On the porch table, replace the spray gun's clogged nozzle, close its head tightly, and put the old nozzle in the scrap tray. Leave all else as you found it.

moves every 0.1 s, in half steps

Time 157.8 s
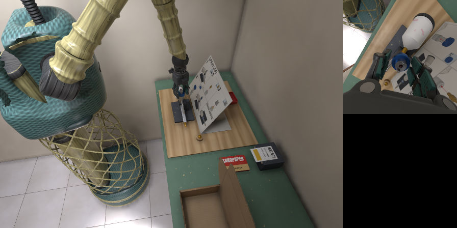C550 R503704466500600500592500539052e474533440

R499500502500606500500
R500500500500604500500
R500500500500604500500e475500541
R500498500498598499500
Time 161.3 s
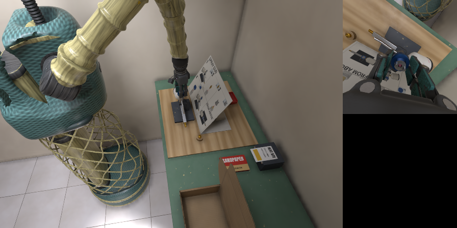C550 R504704467501600501454500589043e486539415

R493498496498394504500e537536420
R494498495499394502500e534538425
R494496495499394502500e530538428
R494496495499396502500e527538435
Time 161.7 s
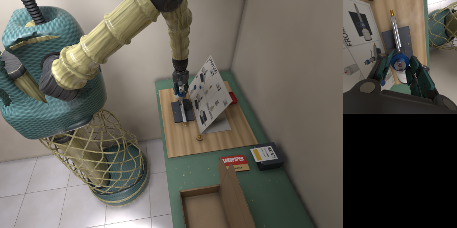C550 R504704467500600500404500527043e493547400

R496496494499394502500e523538442
R496496494499394502500e520536447
R496496494498394499500e517534453
R498496495498394499500
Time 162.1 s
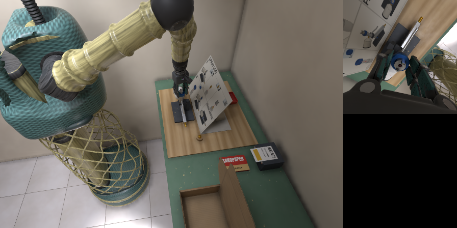C550 R503704467500600500414500449043e498555389

R498496495499396502500e510528463
R500496496500398500500
R500496496500398500500e509524469
R500496496498400499500
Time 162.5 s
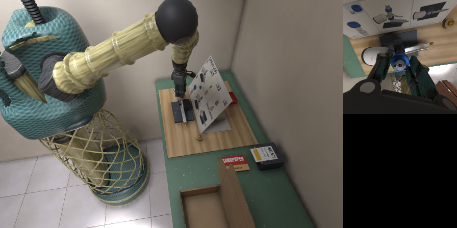C550 R503704467500600500476500403043e500561382

R502496496500400500500e507522474
R501496498500400500500
R501496498500398500500e505520478
R500494500500398500500e506520476
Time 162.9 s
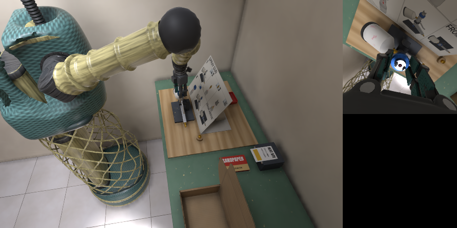C550 R503704466500600500551500414043e502565378

R500494500500412500500
R500494500500432500500
R499498502500458500500e503510490
R499500502500484500500
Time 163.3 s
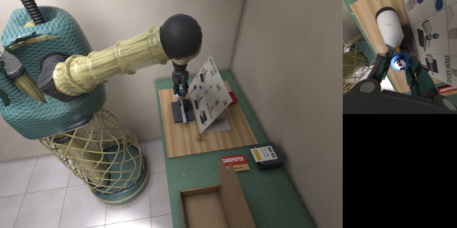C550 R503703466500600500587500451043e503568375

hold
hold
R497500501500500500500
hold
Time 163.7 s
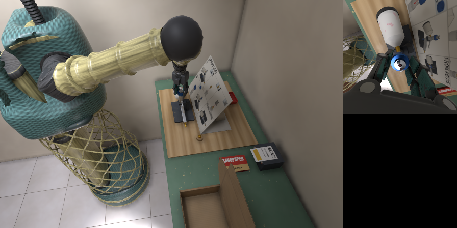C550 R503703466500600500588500452043e503568375

hold
hold
hold
R497500501500500500510
R497500501500504500508
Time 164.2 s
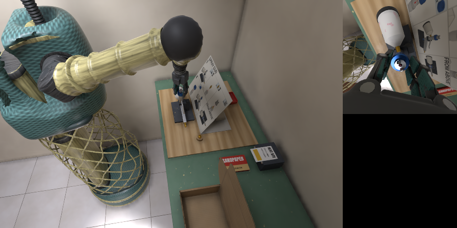C550 R503704466500600500588500452045e503568375

R498492504500520500500
R499482502500540500500
R500474500500564500500e487476498
R500472500500584500479e486472502
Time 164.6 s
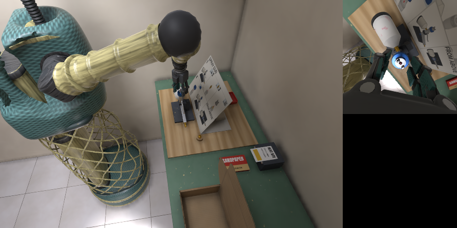C550 R503700467500600500570500428051e501565375

R500480500500592500500e486470509
R499488502500594500500e489472517
R499496502500594500500e491474518
R499498502500592500500
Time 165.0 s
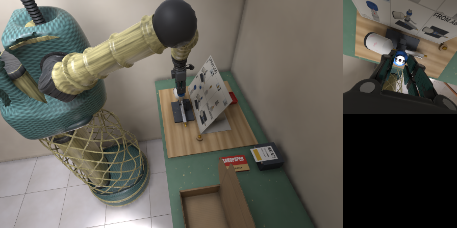C550 R503697467500600500506500400030e498558378

R498500499497592501500e491474527
R500498500498592499500
R500500500500594500500e488472528
R499500502500594500500
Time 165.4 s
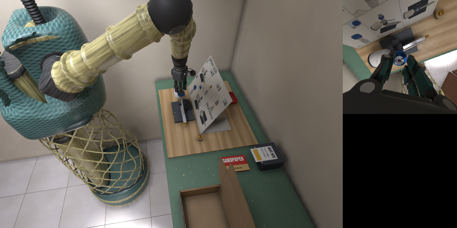C550 R503697467500600500439500421030e496552384

R500498500500592500500e485470533
R500498500500590500500
R500500500500572500500e486476531
R500500500498554499470
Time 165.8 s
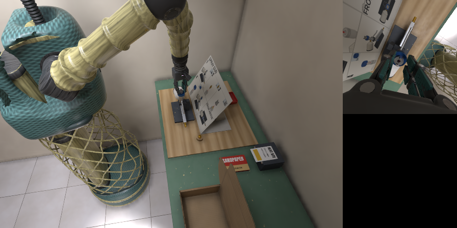C550 R503697466500600500403500474030e493546392

R499500502498528499500
R499498502500508500500
hold
hold
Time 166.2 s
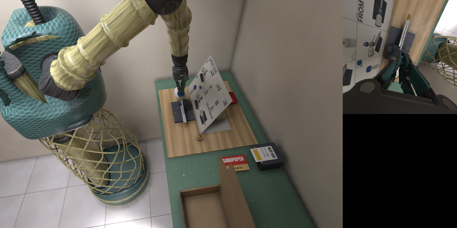C550 R503697467500600500401500486007e492544394

hold
hold
R500486500e497498485
R498470499
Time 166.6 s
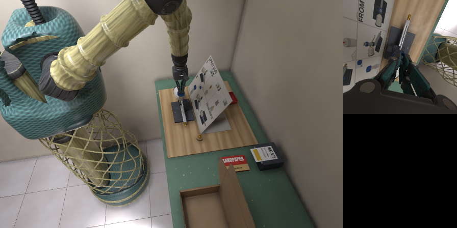C550 R503696467500600500401500486007e491544393

R497458496
R494452490
R483458471
R475474449e476478445
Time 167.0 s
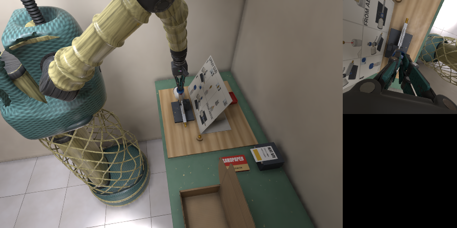C550 R501687463500600500401500486007e487539386

R469508433e486492452
R467540425e496502473
R468564434e508512497
R472576445e519520519
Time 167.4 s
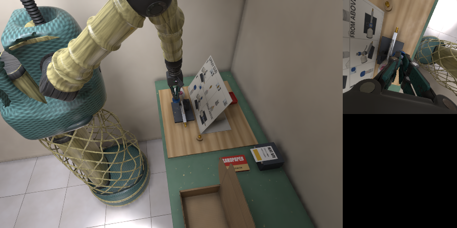C550 R495694448500600500401500486007e486539379

R477584452e528528537
R478588455e534538544
R481590459e540550541
R483592462e545564523
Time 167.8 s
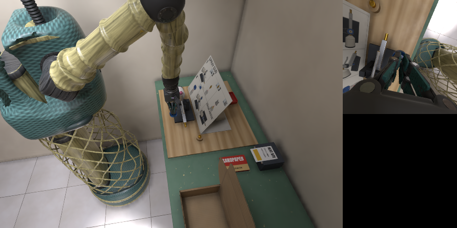C550 R490714438500600500401500486007e493547387

R483592467e550582499
R486590470e549594474
R492576480e541586474
R496560491
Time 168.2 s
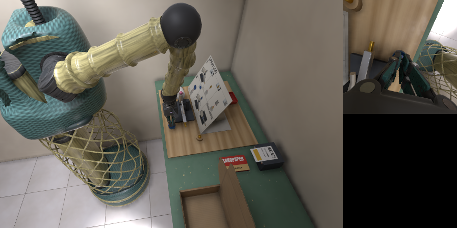C550 R487734432500600500401500486007e504567385

R498540499
R496524503500500500519
R497510501
hold
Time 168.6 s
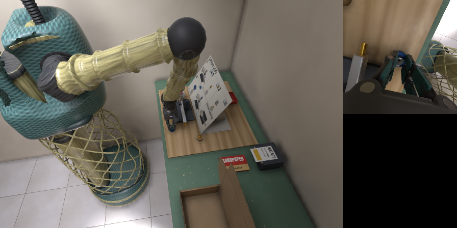C550 R487740432500600500401500486027e506574384

R500500500
hold
hold
hold
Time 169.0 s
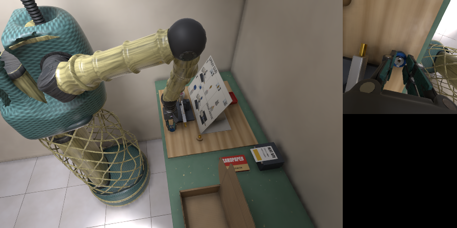C550 R487740432500600500401500486026e506574384

hold
hold
hold
R502498501
hold
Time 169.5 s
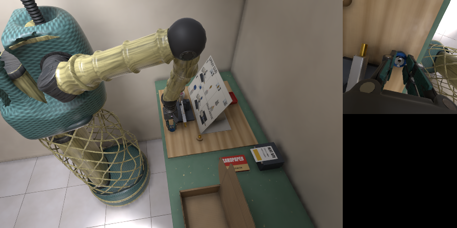C550 R487740432500600500401500486026e506574384

hold
hold
R500486500
R499468502500500500514
R501444507500494500500
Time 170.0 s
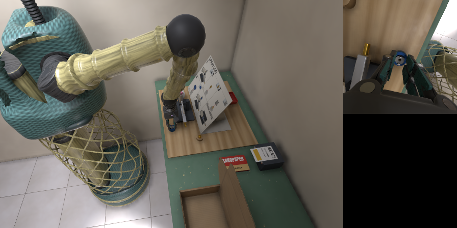C550 R487737432500600500401500486030e505570384

R503422511500488500500
R510408521498484499500
R512402529498478499500e435386557
R516404535500476500500e436406524
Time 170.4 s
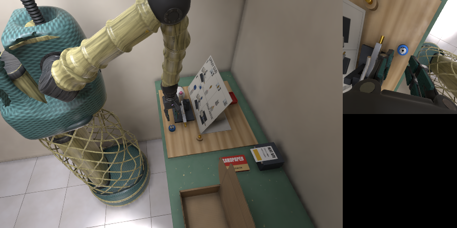C550 R489717436501600500404500474040e494547394

R518406540499474502500e449434476
R522410545499472502500e466460444
R527416552499472502500e479480440
R530426565500474500500e491494457
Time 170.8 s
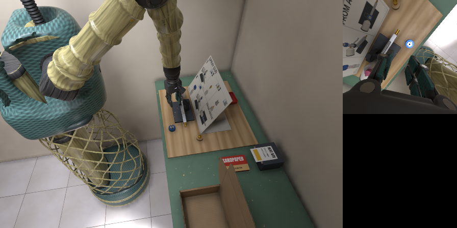C550 R494697446500600499411500455040e485536385

R531440575500476500500e501504480
R534472578500478500500e518520514
R534502574501482503500e529532535
R527520557502488501500e527532539
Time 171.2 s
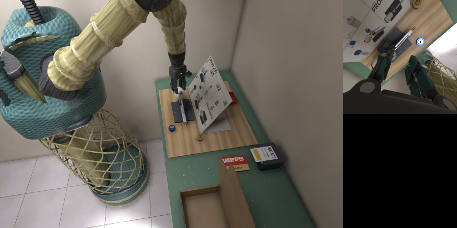C550 R501690462500600499420499441040e487539387

R518522536500492500500
R505514516
hold
hold
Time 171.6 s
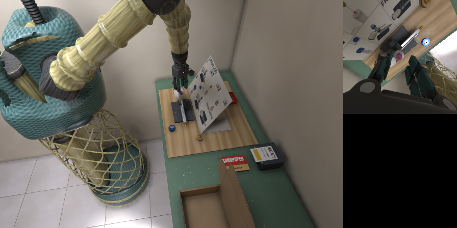C550 R503693466500600499422499438040e490543392

hold
R502500501
hold
hold
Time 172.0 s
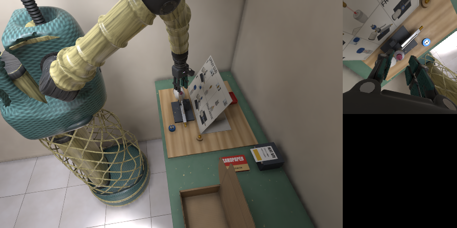C550 R503693466500600499422499438040e490543391

hold
R501510503501500498488
R503522504
R501534503
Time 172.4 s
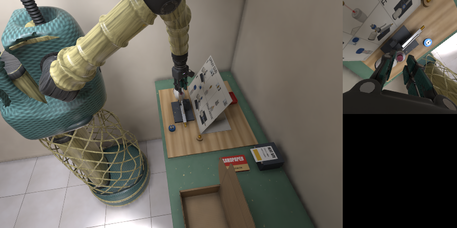C550 R504696467500600500422500438028e491544394

R502538501
R502532501
R500520500
R497508501
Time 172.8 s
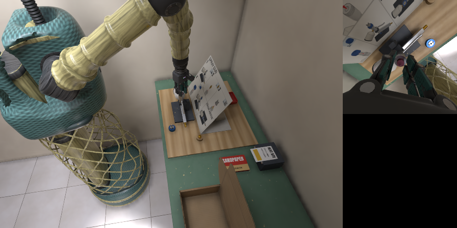C550 R504703467500600500422500438028e493547398

hold
R500500500
R500500500500500500472
R500500500
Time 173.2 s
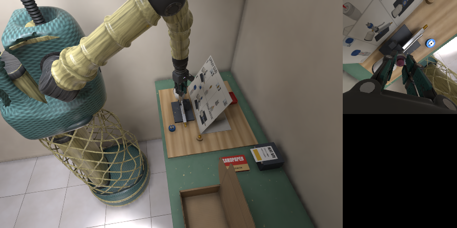C550 R504703467500600500422500438016e493547398

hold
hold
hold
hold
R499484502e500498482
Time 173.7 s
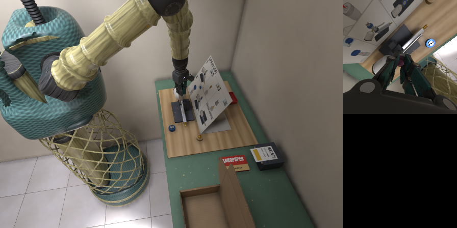C550 R504703467500600500422500438014e493547398

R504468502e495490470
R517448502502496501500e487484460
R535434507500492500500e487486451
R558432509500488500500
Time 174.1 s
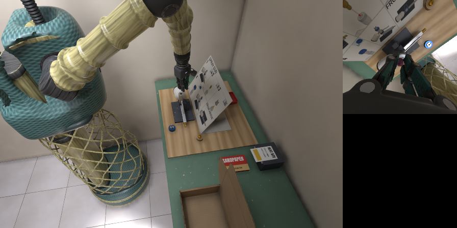C550 R508692468500600500424500435015e491544390

R578438511500484500500
R586448512499484502500
R589452514500482500500
R593456516500480500500e514526485
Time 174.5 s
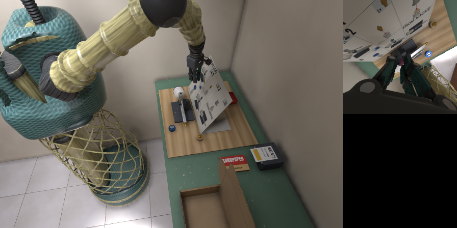C550 R526680470500600500433500426014e493548382

R594458514500480500500e518530491
R596464513499480497500e518530500
R598466514501480498500
R597474516501482498500
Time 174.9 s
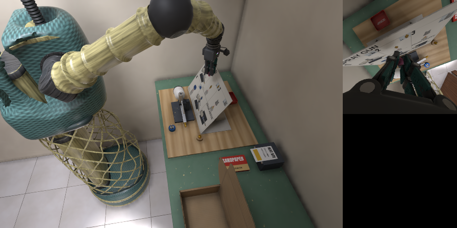C550 R547671473499600500445499417014e497555381

R600478515501482498500
R600490515499482497500e527544530
R602502516499482497500
R599512517501484498500
